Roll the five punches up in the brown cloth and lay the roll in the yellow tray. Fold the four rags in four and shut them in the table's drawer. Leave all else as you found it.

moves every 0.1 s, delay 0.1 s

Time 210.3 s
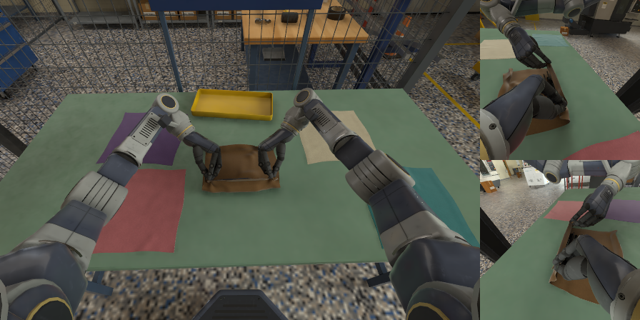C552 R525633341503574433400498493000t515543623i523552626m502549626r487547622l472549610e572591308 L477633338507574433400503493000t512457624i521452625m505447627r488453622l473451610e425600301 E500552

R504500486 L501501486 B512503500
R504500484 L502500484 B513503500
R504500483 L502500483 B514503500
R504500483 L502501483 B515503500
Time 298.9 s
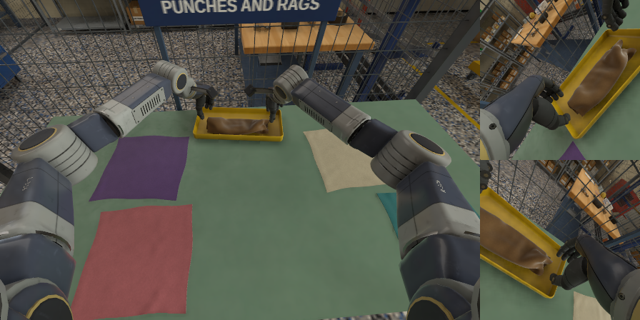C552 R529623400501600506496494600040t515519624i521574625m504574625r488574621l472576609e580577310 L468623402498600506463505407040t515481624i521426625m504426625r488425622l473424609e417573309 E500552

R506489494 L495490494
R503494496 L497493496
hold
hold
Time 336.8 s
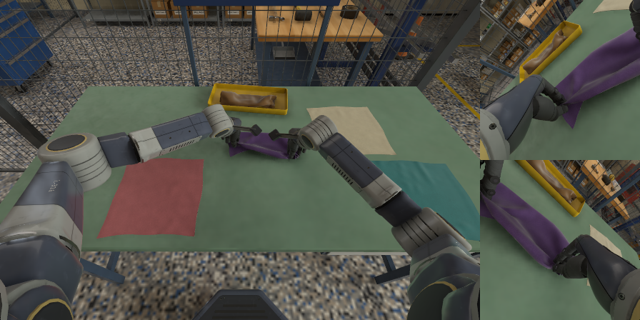C552 R546643371500600498504502600000t516539626i522553626m505552626r487547622l472549609e594605284 L495641381501600503478503403000t517463625i522449626m508450627r487454622l472451609e423578310 E500552

R499487501 L500488497
R499487501 L499488497
R500488500 L499489497
R500489500 L500490498
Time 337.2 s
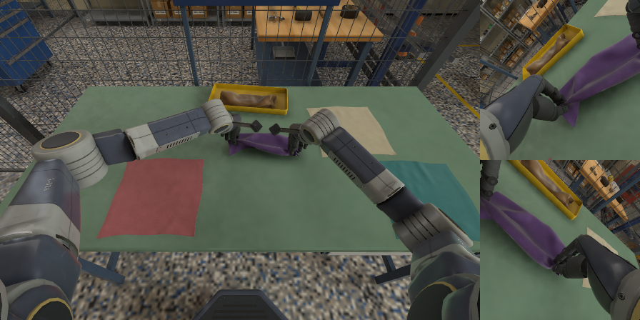C552 R546637372500600498504502600000t516539626i522553626m505552626r487547622l472549609e594603286 L495636380501600503478503403000t517463625i522449626m508450627r487454622l472451609e422577310 E500552

R500490501 L500491498
R500494500
L500498499
hold
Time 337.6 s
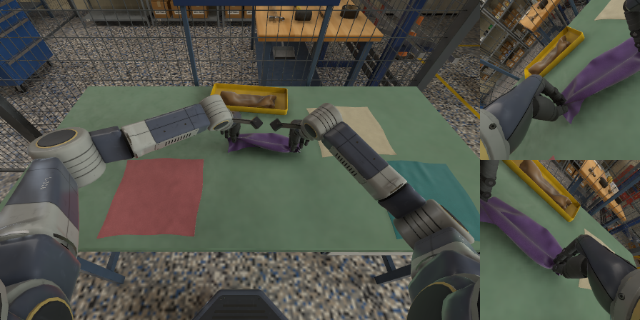C552 R546636372500600498504502600000t516539626i522553626m505552626r487547622l472549609e594602287 L495634380501600503478503403000t517463625i522449626m508450627r487454622l472451609e422576310 E500552

hold
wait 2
R500494500501500500500 L500495498501499500500
R501489501501499500500 L500489498
R501485501502498500500 L500484497502498500500e499491502
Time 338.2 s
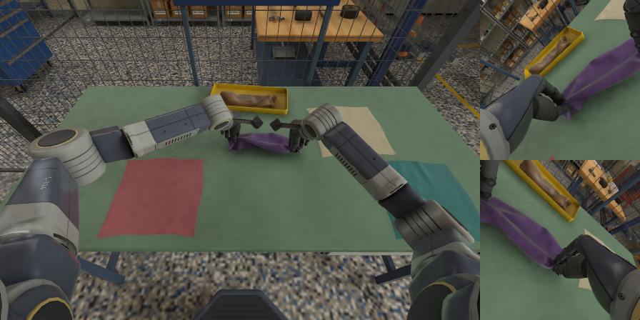C552 R546634372500600499504501600000t516539626i522553626m505552626r487547622l472549609e594601287 L496633380501600504479504402000t517463625i522449626m508450627r487454622l472451609e422575310 E500552

R501482501502498499500 L501482497502497499500e499490502
R502480501502497499500 L501480497502497499500
R502479502502497500500e506489505 L501480497502497500500
R503479503503497500500 L501480497503497500500
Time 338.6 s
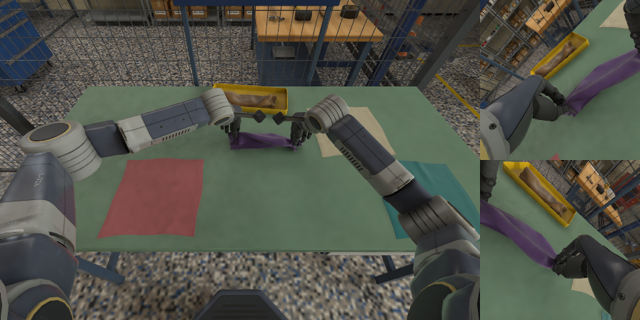C552 R547627373500600502500498600000t516539626i522553626m505552626r487547622l472549609e597598289 L496625379501600507483507402000t517463625i522449626m508450627r487454622l472451609e421571311 E500552

R503480503503497500500 L503480497503497500500
R505481503504497500500 L505481497503497500500
R507482503505497499500 L507481497505497500500
R509483504506497499500 L509483497506497499500e505492503
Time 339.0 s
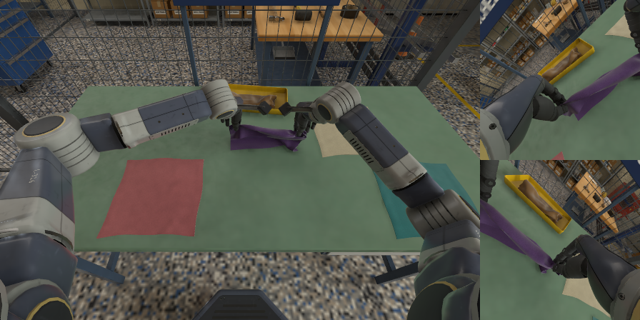C552 R549618375500600507495493600000t516539626i522553626m505552626r487547622l472549609e599595289 L498616379501599512487512402000t517463625i522449626m508450627r487454622l472451609e422568312 E500552

R510484504507497500500 L510485498507497499500
R510485504507496500500 L510486499507497500500
R511487504507496500500 L511487498507497500500
R509489504506497500500 L509489498506497500500
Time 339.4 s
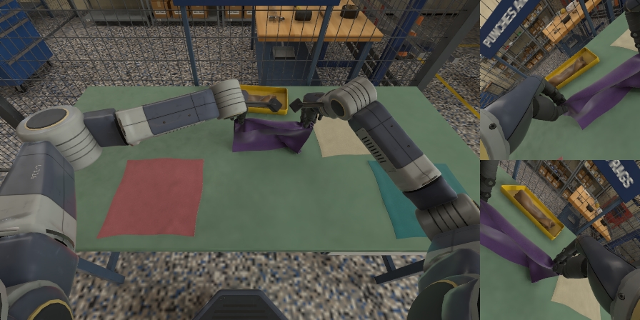C552 R554611378500598518489482598000t516539626i522553627m505552626r487547622l472549609e602595286 L503609379501597524493524403000t517463625i522449626m508450627r487454622l472451609e426566314 E500552

R507492502505498500500 L506492498505498500500
R503495501 L503495499
L500498499
hold
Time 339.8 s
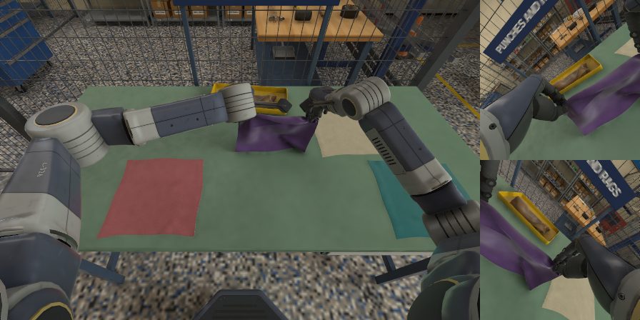C552 R556609380500597523487478597000t516539626i522553627m505552626r487547622l472549609e603595284 L505607379500596528494528404000t517463625i522449626m508450627r487454622l472451609e427565314 E500552

R499499499
hold
hold
R500500495 L500500495
R500501491e503501495 L500502491501499500500
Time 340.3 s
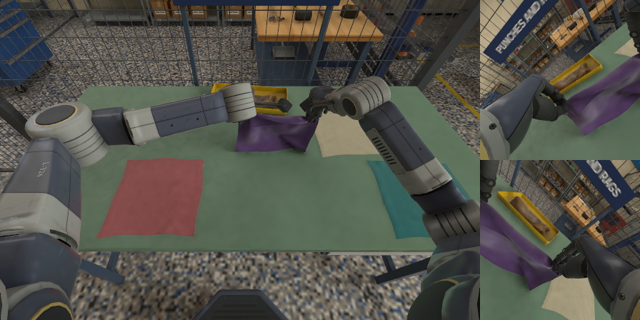C552 R556609379500597522488478597000t516539626i522553627m505552626r487547622l472549609e603596284 L505607378500596528494528404000t517463625i522449626m508450627r487454622l472451609e427565314 E500552

R500503488501500500500e504503492 L500503489
R500503487 L500503487501500500500
R501503485501500500500 L500504484
R501504483501500500500 L501504483501500500500e497502499
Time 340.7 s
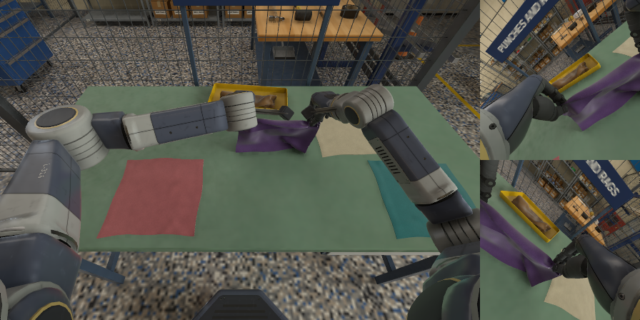C552 R557610373500597524488476596000t516539626i522553627m505552626r487547622l472549609e604598279 L505609372500596529495529404000t517463625i522449626m508450627r487454622l472451609e426567314 E500552

R501505482502500500500 L501505482502500500500e500500500
R501506481 L501506481
R500508481501500500500 L501508482501500500500
R500510482 L500510482
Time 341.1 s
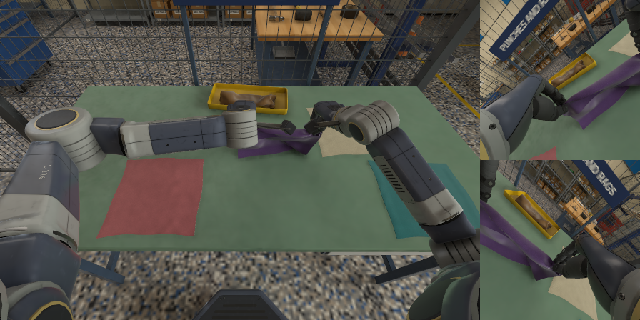C552 R557613366500597526488474596000t516539626i522553627m505552627r487547622l472549609e605604272 L506611366500595531495531405000t517463625i522449626m508450627r487454622l472451609e426568314 E500552

R500511483501500499500 L500511483501500500500
R499512484 L499512484
R499512484501500500500 L499513484501500500500
R499512484e496510480 L499513483e500506499
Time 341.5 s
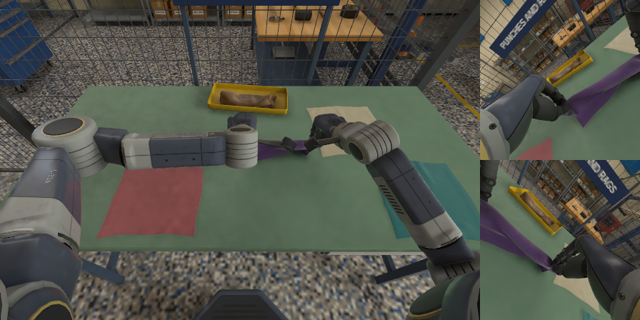C552 R557618360500596528488473595000t516539626i522553627m505552627r487547622l472549609e603610263 L506617359500595532495532406000t517463625i522449626m508450627r487454622l472451609e426572313 E500552

R499512484e496509480 L499512484501500500500
R499512484501500500500e494511479 L499512484
R499512484 L500512484501500500500
R500512484 L500512484
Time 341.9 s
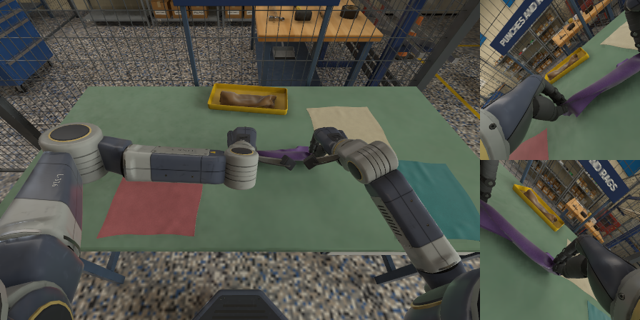C552 R557624353500596529488471595000t516539626i522553627m505552627r487547622l472549609e600615253 L506623352500594534495534406000t517463625i522449626m508450627r487454622l472451609e426575312 E500552

R500512484501500500500 L499512484501500500500
R499512483 L499512483501500500500
R499511483 L499512483
R500512483501500500500 L500512483501500500500e504507499
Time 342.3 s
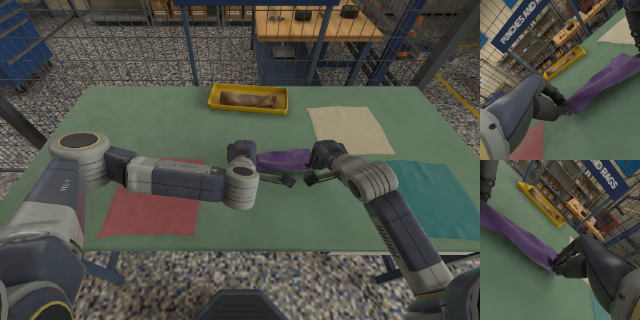C552 R557630346500595530488470595000t516539626i522553627m505552627r487547622l472549609e596619243 L506629345500594535495535406000t517463625i522449626m508450627r487454622l472451609e427580311 E500552

R499512484 L500512484e505506499
R500512484 L500512484501500500500e504508498
R499511484501499500500e507492479 L499512484501500500500e504509498
R499511483e515487481 L499512484501500500500e504509498
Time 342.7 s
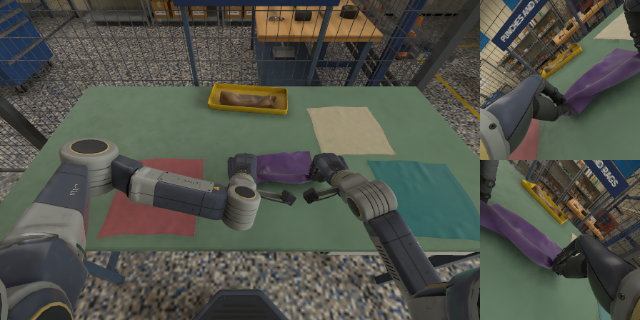C552 R557635340500595532488469594000t516539626i522553627m505552627r487547622l472549609e595618232 L506634339500593536495536407000t517463625i522449626m508450627r487454622l472451609e429583311 E500552

R500511484e517485484 L500511484501500500500e504509498
R500509485501500500500e515485487 L500509485e505508498
R499507486e514485489 L499507486e504506498
R499505487e513486492 L499505487e503505499
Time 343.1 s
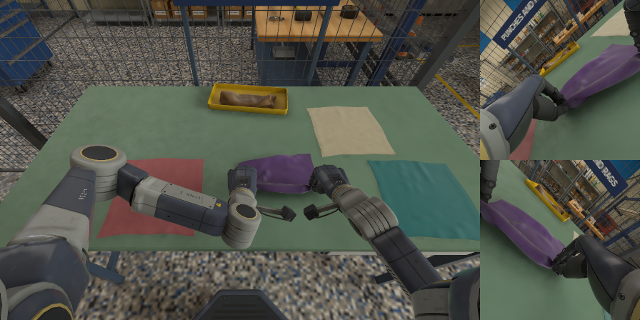C552 R557639334500594533488467594000t516539626i522553627m505552627r487547622l472549609e601612226 L506638333500593537495537407000t517463625i522449626m508450627r487454622l472451609e430586310 E500552

R500503488e512487495 L499503488
R500502490e511488497 L499502490
R499501494e507492500
hold
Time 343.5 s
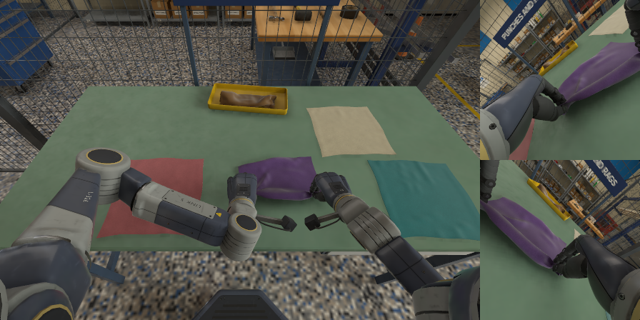C552 R557640330500594533488467594000t516539626i522553627m505552627r487547622l472549609e606607224 L506639329500593537495537407000t517463625i522449626m508450627r487454622l472451609e431588309 E500552

hold
L499500499
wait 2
Rt503532485i498482492m499491495r500502500l499502501 Lt502470486i498516493m497510494r500497500l500498500
Rt501514493i499497498m499502497r499511501l498508501 Lt500487494i499502498m497499497r500493500l499492501
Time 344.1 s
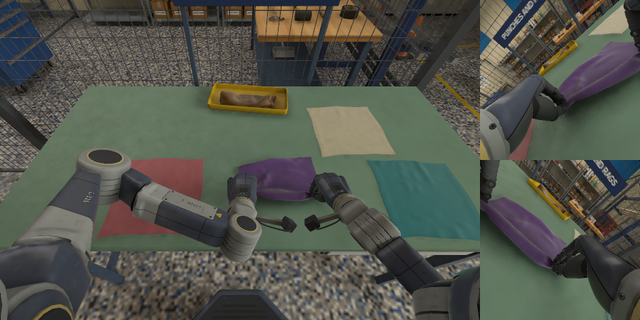C552 R557641330500595533488468594000t515540626i520554627m505552626r487547622l472549609e606607224 L506639329500593537495537407000t516463625i520448626m507450627r487453622l472451609e431588309 E500552

Rt500491499i501510499m499514500r499522502l499518501 Lt499507499i501488501m497486499r499482502l499481501
Rt500483500i503514500m500516500r499523502l500521500 Lt500514500i504483500m500484500r500482500l500482500
Rt500481500i502516500m500514500r501514499l501514499 Lt499517500i502484500m500487499
Rt500489499i500509499m500507499r501504498l501507499 Lt499511500i501490499m500490499r501492499l501494499
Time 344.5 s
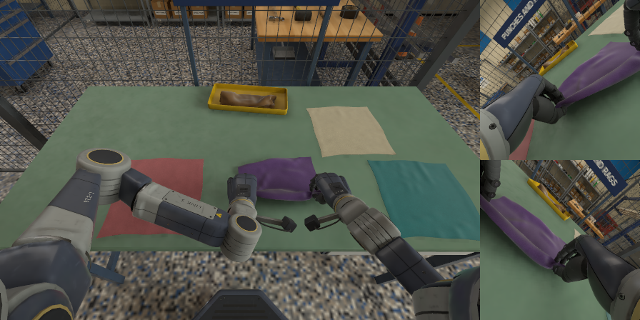C552 R557641330500595533487468594021t515530625i521565626m504566626r486569624l471568610e606607224 L506639329500593537495537407019t515471624i521436626m504437626r487436622l471433610e431588309 E500552

Rt500497499i500503499 Lt500503500i500497500m500495500l501496499
Rm501500500 Lr500497500
Rm500499500l501501500
Ll500499500
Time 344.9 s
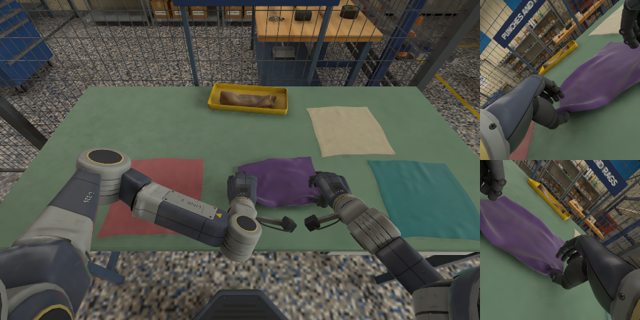C552 R557641330500595533487468594031t515523624i521570625m504570625r487570622l473572609e606607224 L506639329500593537495537407032t515477624i521430626m504430625r487430622l472428609e431588309 E500552

Ri500499500
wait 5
R501492501498501500500t500492500i500508500m500508500r500508500l500508500e510494511 L499492501498501500500t500507500i500492500m500492500r500492500l500492500
R502484503496501500500e520486523 L497484504495502500500
R503477507495501500500e521484530 L496479509491503501500
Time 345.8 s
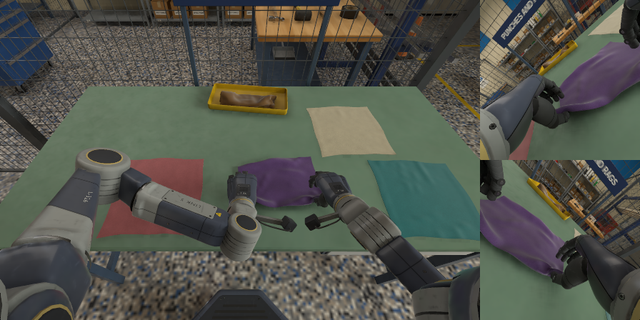C552 R558638330500595531488470595039t515520624i521574625m504574625r487574622l473577609e610604229 L506637330500594535494535407039t515480624i521426626m504426626r487426622l472423609e429586310 E500552

R504475510494501500500 L496477513489503502500t500503500
R503478516494500500500 L496480518491502501500
R503483522494500500500e507493541 L496485523493501500500
R503488527493500500500e503494542 L496489526493500499500
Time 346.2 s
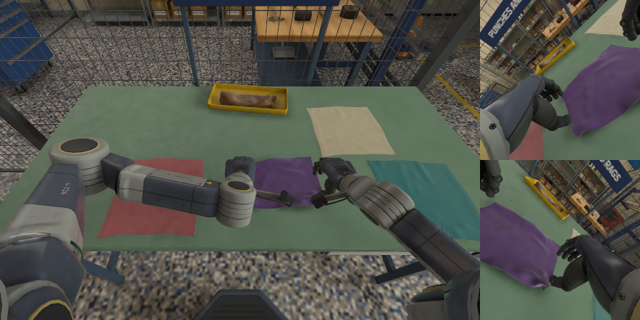C552 R560629336500598522489478597047t515516624i521578625m504578625r487578622l473580609e616599244 L504629336500598522490521403047t515484624i521422626m504422626r487422622l472420609e423579310 E500552

R503492528493500500500e503490541 L496492528494500499500
R502493528494500500500e503486539 L496493528494500500500
R503493527495500499500e501485536 L496493527495500500500
R502493523496500499500e499487529 L497493523496500500500
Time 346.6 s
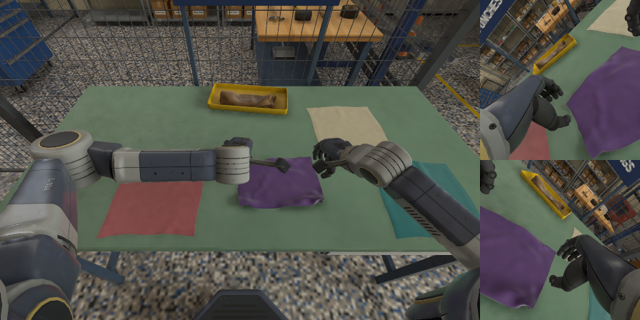C552 R561626348500599511489489599047t515516624i521578625m504578625r487578622l473580609e617593261 L503625348500599511490511401047t515484624i521422626m504422626r487422622l472420609e421575311 E500552

R501494518497500500500e498490522 L497495517496500500500
R501496510 L498497508
L499498502
hold
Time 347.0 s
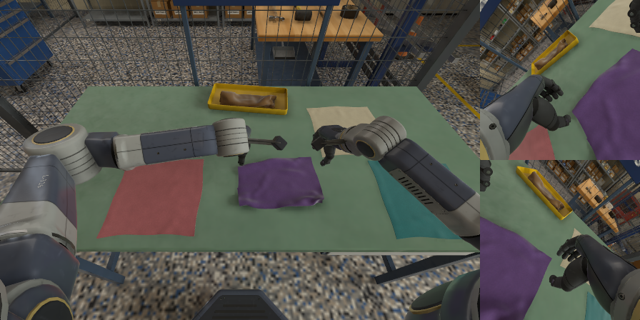C552 R562624355500600507489493599047t515516624i521578625m504578625r487578622l473580609e616590266 L502624354500600507490506401047t515484624i521422626m504422626r487422622l472420609e421574311 E500552

hold
R497506502499500500500 L500507500499498500500
R494513506498500500500 L501514501498497499500
R493518509497499500500 L502519501497496499500
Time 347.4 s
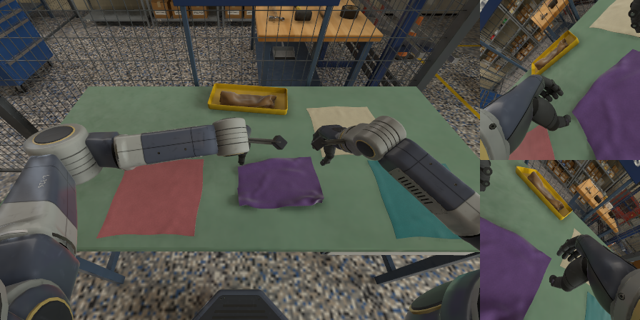C552 R561626356500600506489494599047t515516624i521578625m504578625r487578622l473580609e615591269 L503626355500600506492506401047t515484624i521422626m504422626r487422622l472420609e422576311 E500552

R493520509497499500500 L503521501496495500500e510507502
R493521508498499500500 L503521501497496500500
R495520506499499500500e494504507 L502520500498497500500
R497519503 L500518499499498500500
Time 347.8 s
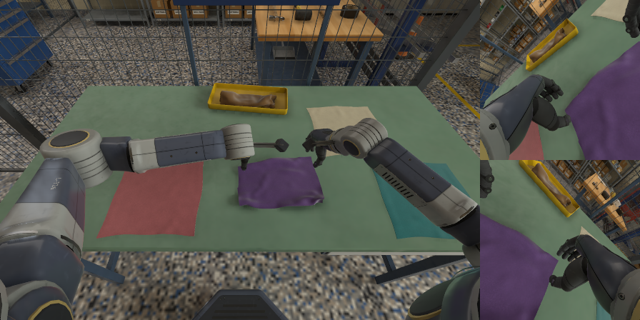C552 R558636360500600502487498599047t515516624i521578625m504578625r487578622l473580609e612593272 L504636355500600500498500400047t515484624i521422626m504422626r487422622l472420609e426579311 E500552

R498516500 L499515500
R498510499 L499509499
hold
hold
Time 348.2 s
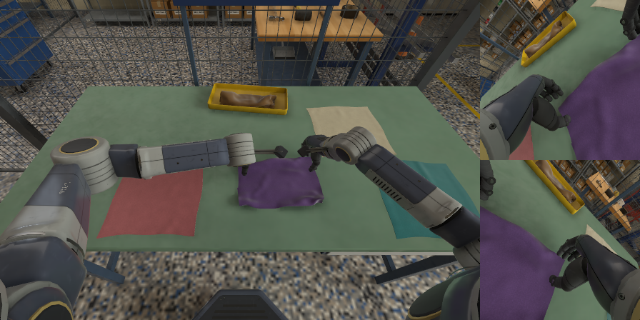C552 R558641360500600502487498599047t515516624i521578625m504578625r487578622l473580609e611596271 L504641355500600500499500400047t515484624i521422626m504422626r487422622l472420609e427581310 E500552

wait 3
R500498499
hold
hold
R499499499
hold
L500500499
R499502499 L500502499
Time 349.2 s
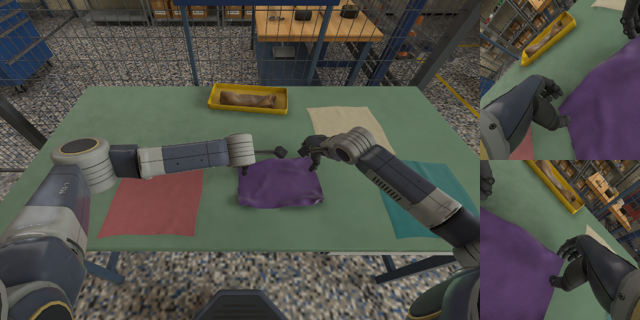C552 R558641360500600502487498599047t515516624i521578625m504578625r487578622l473580609e611595271 L504641355500600500499500400047t515484624i521422626m504422626r487422622l472420609e427581310 E500552

R499505499 L499504499
R499506499 L499506499
R499506499 L499506499
R499506499 L500506499
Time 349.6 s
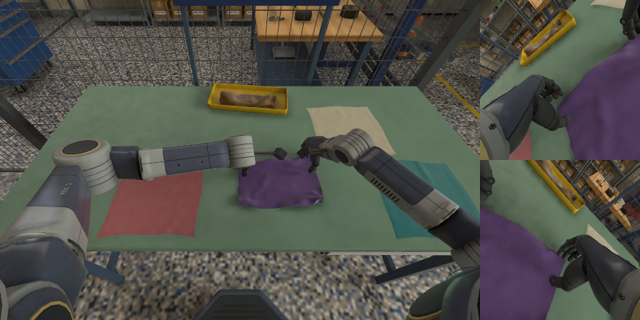C552 R558643360500600502487498599047t515516624i521578625m504578625r487578622l473580609e610597271 L504643355500600500499500400047t515484624i521422626m504422626r487422622l472420609e427583310 E500552

R500505499 L500505499
R500503499
L499500499
hold
